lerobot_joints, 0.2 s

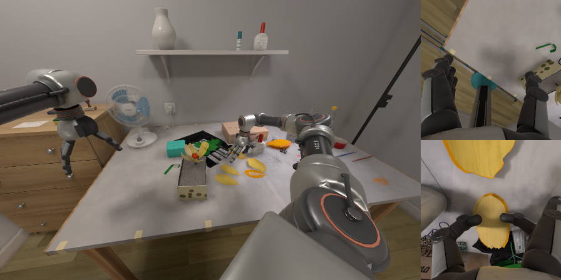R joints 102 79 -123 61 -76 73 80, 478 -699 5, 1 2 -100, 19 98 2, 29, tips 0 -24 129, 23 99 132, 0 22 130, -23 103 129. L joints 111 -8 -99 50 114 -94 147, 668 -48 254, 0 0 -100, 0 -100 0, 126, tips 0 76 145, 23 -74 147, 0 -74 147, -23 -74 147. Torso joints 548. Base. Camera 113 -63 560, 60 -60 -53, -71 -71 0
{"right_j1.pos": 101.7, "right_j2.pos": 79.0, "right_j3.pos": -123.0, "right_j4.pos": 60.6, "right_j5.pos": -75.6, "right_j6.pos": 72.7, "right_j7.pos": 79.6, "right_grip.pos": 23, "right_thumb_x.pos": 0.0, "right_thumb_y.pos": -24.3, "right_thumb_z.pos": 128.7, "right_index_x.pos": 23.0, "right_index_y.pos": 99.4, "right_index_z.pos": 132.1, "right_middle_x.pos": 0.0, "right_middle_y.pos": 22.5, "right_middle_z.pos": 130.3, "right_ring_x.pos": -23.0, "right_ring_y.pos": 102.5, "right_ring_z.pos": 128.9, "left_j1.pos": 110.8, "left_j2.pos": -8.1, "left_j3.pos": -99.3, "left_j4.pos": 50.2, "left_j5.pos": 113.5, "left_j6.pos": -94.2, "left_j7.pos": 147.4, "left_grip.pos": 100, "left_thumb_x.pos": 0.0, "left_thumb_y.pos": 75.7, "left_thumb_z.pos": 144.9, "left_index_x.pos": 23.0, "left_index_y.pos": -74.0, "left_index_z.pos": 146.6, "left_middle_x.pos": 0.0, "left_middle_y.pos": -74.0, "left_middle_z.pos": 146.6, "left_ring_x.pos": -23.0, "left_ring_y.pos": -74.0, "left_ring_z.pos": 146.6, "t1.pos": 548.5, "forward.pos": 0.0, "left.pos": 0.0, "turn_left.pos": 0.0}

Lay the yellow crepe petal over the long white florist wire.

{"right_j1.pos": 101.4, "right_j2.pos": 78.9, "right_j3.pos": -123.1, "right_j4.pos": 60.4, "right_j5.pos": -75.3, "right_j6.pos": 72.4, "right_j7.pos": 79.4, "right_grip.pos": 23, "right_thumb_x.pos": 0.0, "right_thumb_y.pos": -23.9, "right_thumb_z.pos": 129.0, "right_index_x.pos": 23.0, "right_index_y.pos": 103.1, "right_index_z.pos": 128.3, "right_middle_x.pos": 0.0, "right_middle_y.pos": 23.3, "right_middle_z.pos": 130.2, "right_ring_x.pos": -23.0, "right_ring_y.pos": 103.0, "right_ring_z.pos": 128.6, "left_j1.pos": 110.7, "left_j2.pos": -8.3, "left_j3.pos": -99.3, "left_j4.pos": 49.8, "left_j5.pos": 113.5, "left_j6.pos": -94.3, "left_j7.pos": 147.2, "left_grip.pos": 100, "left_thumb_x.pos": 0.0, "left_thumb_y.pos": 75.7, "left_thumb_z.pos": 144.9, "left_index_x.pos": 23.0, "left_index_y.pos": -74.0, "left_index_z.pos": 146.6, "left_middle_x.pos": 0.0, "left_middle_y.pos": -74.0, "left_middle_z.pos": 146.6, "left_ring_x.pos": -23.0, "left_ring_y.pos": -74.0, "left_ring_z.pos": 146.6, "t1.pos": 548.3, "forward.pos": 0.1, "left.pos": 0.1, "turn_left.pos": 0.0}
